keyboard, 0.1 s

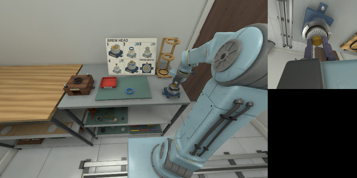R 286 419 422, 0 100 0, -57 0 82, 24. Base. Camera 516, 0 73 68, 100 0 0

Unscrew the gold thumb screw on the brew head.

> x24
